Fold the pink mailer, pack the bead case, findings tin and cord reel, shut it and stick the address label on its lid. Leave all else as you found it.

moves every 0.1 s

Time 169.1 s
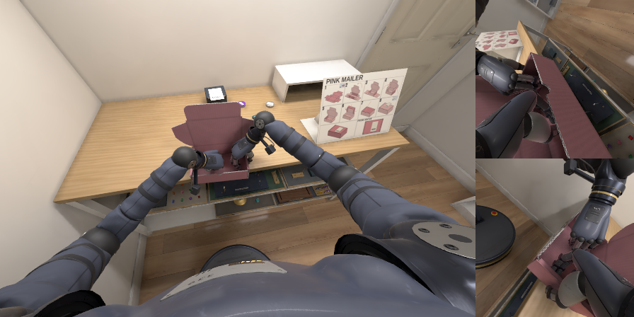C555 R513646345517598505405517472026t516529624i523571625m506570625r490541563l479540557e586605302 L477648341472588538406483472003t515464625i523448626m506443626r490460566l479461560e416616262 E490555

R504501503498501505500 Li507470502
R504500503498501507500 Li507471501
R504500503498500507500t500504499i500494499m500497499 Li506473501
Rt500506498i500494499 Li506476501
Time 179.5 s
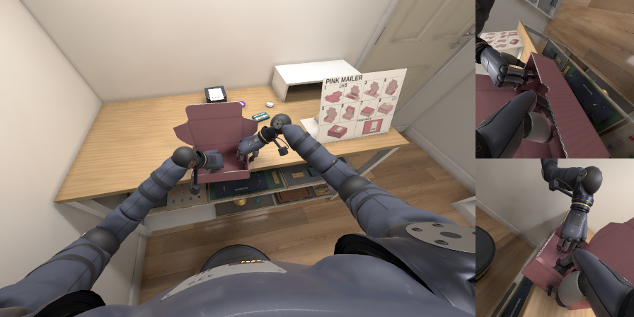C554 R514643346490600501402491481004t516532624i523552624m506551623r490542562l479539558e592608296 L477648341473588539406483472006t515464625i524442626m506443626r490460566l479461560e416617262 E490555

Rr500501498
Rr500501498l501500498 Li505482503
R503520502m499486492l500500498
Rl500500498 Li506482503
Rr500499499l500500498
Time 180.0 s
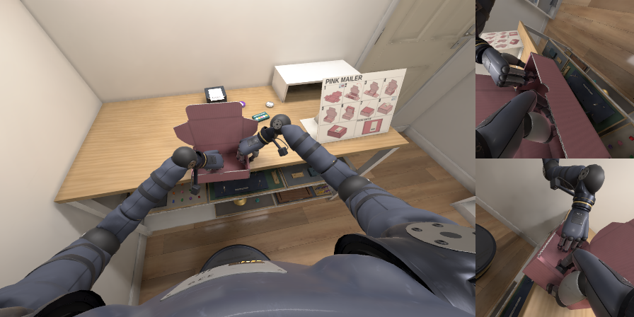C554 R515644346491600501402492480003t516534623i520552624m506551623r490545559l479539555e592608296 L477648341473588539406483472006t515464625i524442626m506443626r490460566l479461560e416617262 E490555

Rt503528489i500485493m499489494 Li506483503
Rt501510497i500495498m500496498r500499500l501500500
Rt500499500i498501500m501500500r500500501l500500501
R503519501t500498500i495502500m502502500 Li506483503
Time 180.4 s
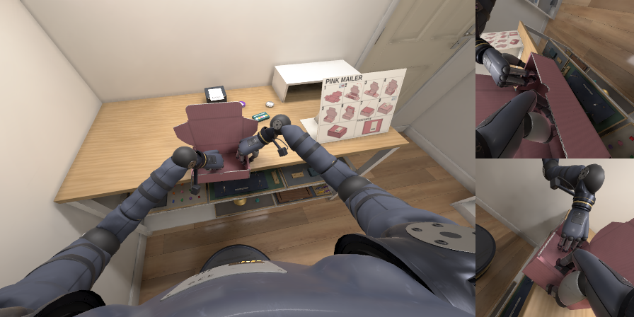C554 R514644346491600501402491481005t516532623i522553625m505552623r490545557l479539553e592608296 L477648341473588539405483472006t515464625i524442626m506443626r490460566l479461560e416617262 E490555

Rt500498499i498503500m501504500
Rt500498499i499505500m500505500r500500502 Li505484503
Rt499491500i501513500m500514501r500498504l500500503
Rt499490501i502513501m500513502r500497508
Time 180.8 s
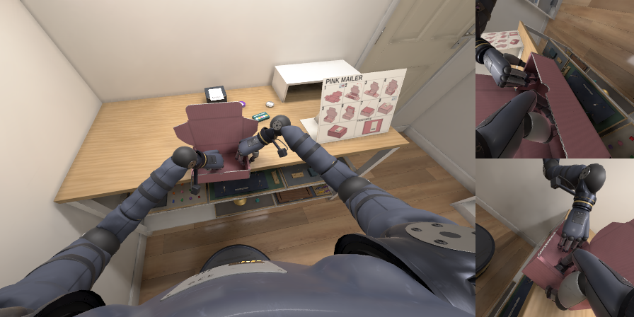C554 R514644346491600502402491481015t516528623i520559624m506558623r490544557l478539555e592608295 L478647341473588539405483472006t515464625i524442626m506443626r490460566l479461560e416617262 E490555

Rt499493502i503510501m500511502r500497508l501500503
Rt500500501r500497513l501501503 Li505485503
Rt500503500i502502500r500497513l501500502
Rr500498514l500500502
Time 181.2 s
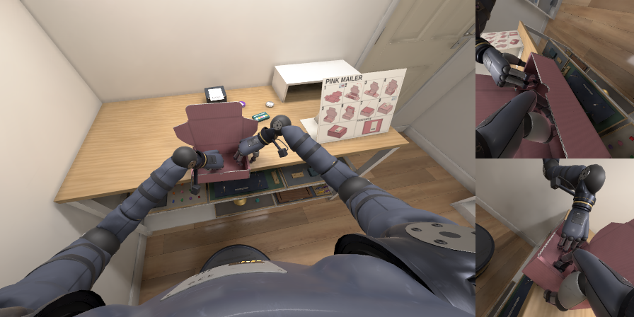C554 R514644346490599503402491481031t515522624i523568625m506569625r490541559l479539558e592608295 L477648341473588539406483472006t515464625i524443626m506443626r490460566l479461560e416617262 E490555

Rt500502500r500499513
Rr500500515 Li505485502
R503517501
R503505501495501496500
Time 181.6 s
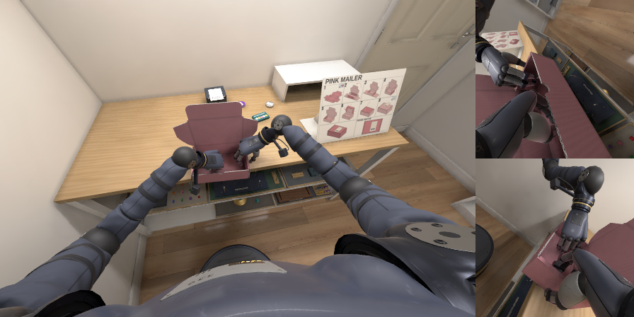C554 R515643346490599503402491481030t515524624i524569625m506569625r490539563l478539559e593608295 L477648342473588539406483472006t515464625i524442625m506443626r490460566l479461560e415617262 E490555

R502494501495502495500r499502513
R499494501496501496500r499502510
R498497501r499503505
Rr500501500
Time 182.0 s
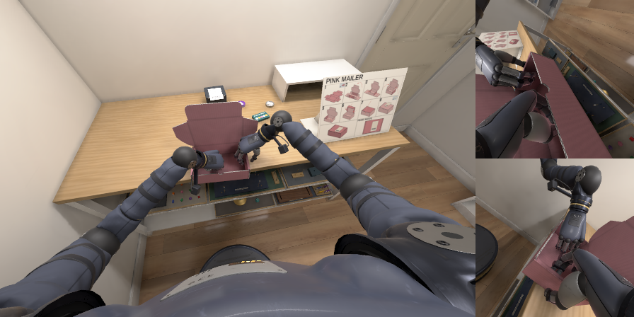C555 R515640345495600500402495483030t515524624i524569625m506569625r489540576l479539559e593607296 L478648341473588538405483472005t515464625i524443624m506443626r490460566l479461560e415616261 E490555

Rr500500498 Li504484505
Rr501499492
Rr501499492
Rr500500493
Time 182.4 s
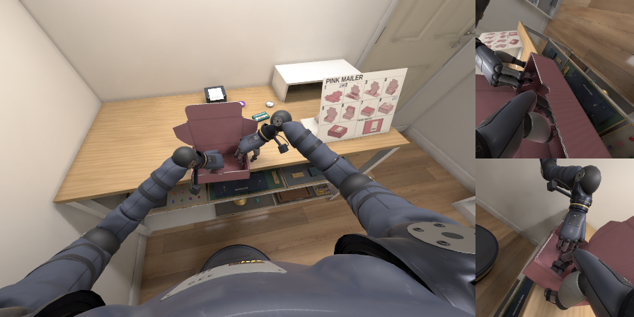C555 R515640345495600499402495483030t515524624i524569625m506569625r490540569l479539559e593607296 L478648341473588538405483472005t515464625i524444626m506443626r490460566l479461560e415617262 E490555

R498501502r500500498
Rr500500498 Li504483503
Rr500500499
Li504482503
hold
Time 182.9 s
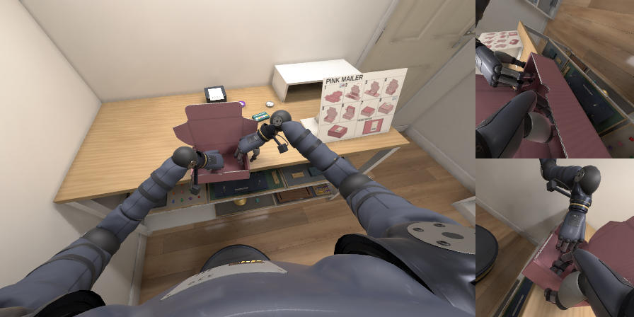C555 R515640345495600499402495483030t515524624i524569625m506569625r490540566l479539559e592607296 L478648341473588538405483472005t515464625i523444625m506443626r490460566l479461560e415617261 E490555

R500491501500503501500t500508500i500492500m500492500 L495501500498499501500i505482503
R500473499500509503500t500512500i500488500m500488500 L495479500498496499500
R500468494501514505500i500489500 L497460499499494495500
R500477487501517506500t500510498i499496499m500495498r500500499l500500499e520500484 L498451495501492493500i499506499
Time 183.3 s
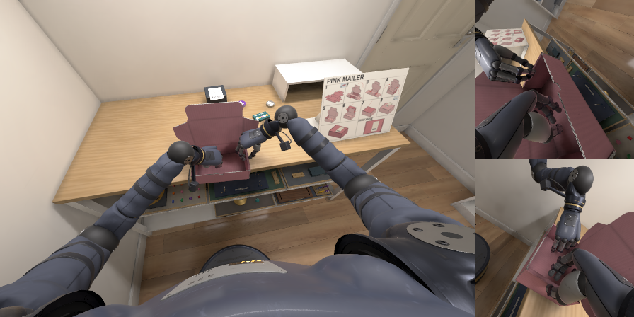C555 R515632344492600500401492491013t515532625i524561626m506560626r490540566l479539559e597606293 L477642339473589536406484469013t515464625i528428628m506443626r490460566l479461560e415615262 E490555

R500489482501517506500t500501500i500498500m500498500r500499500l501500500 L497461489501490491500i496514498
R499495481501517506500t500507497i499495498m500496498r500500499 L496478485500488489500i496515498e498508484
R499499481501517506500t502517493i499489497m500490496r500500497l500501498 L495491482500487488500i497509498
R499499481501517507500t500502500i500499500m500499500r500501500l500500501 L495497480501486487500
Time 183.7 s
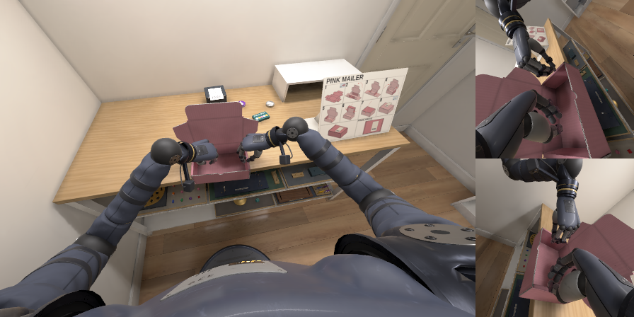C555 R515628336483598506404482520000t516543622i523553624m506553623r490540565l479539559e605608283 L475628333483593533412500452006t515464625i524442626m506443626r490460566l479461560e413617257 E490555

R499499480500517507500t501507498i500498499m500498499r500500499l500500499 L495498479501486487500
R499499480500517506500t499493503i500503501m500504502r500500502l500500502 L495498479501486487500
R498500481501517505500m500504502l500500501 L495499480501486487500
R497502482501517506500 L495501480501486487500
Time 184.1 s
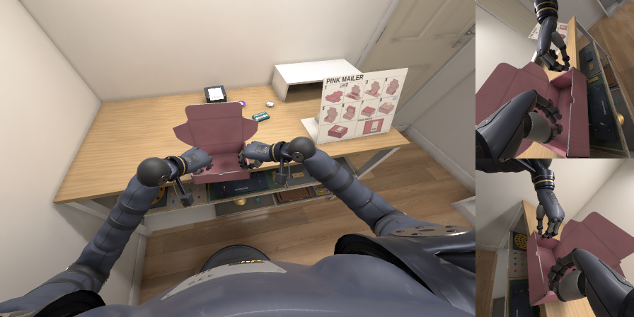C555 R514627328476596512414473543000t515540623i523555625m506555625r490540566l479539559e608613270 L474627325495595532426518435005t515464625i523443625m506443626r490460566l479461560e413622242 E490555

R497504482501517506500m500502501 L495502481501486488500
R497506482501517506500 L497504481501486488500
R497508483501517506500 L498507482501486487500
R496511484501517506500 L499510483501486487500
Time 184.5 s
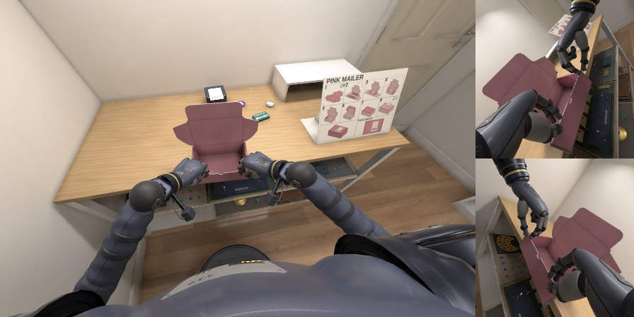C555 R512629321471594519428466561004t515537624i523556625m506557626r490540566l479539560e604620252 L473628317505594533443530423005t515464625i523443625m506443626r490460566l479461560e416626223 E490555

R495512485501518505500 L499512484501486487500
R495512485501518505500 L499513485501486487500
R495515486501517506500 L500516485500486487500
R495520488501517506500 L500520487501486488500
